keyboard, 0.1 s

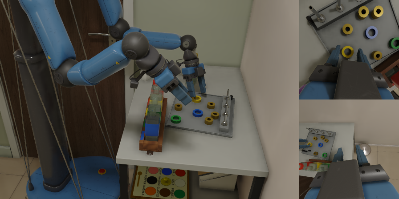R 117 516 828, 66 74 8, 12 0 -99, 42. L 233 752 1237, 25 91 -34, -80 0 -60, 55. Base. Camera 807, 1 54 84, 100 -2 0

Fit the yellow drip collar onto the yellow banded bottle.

L> f1
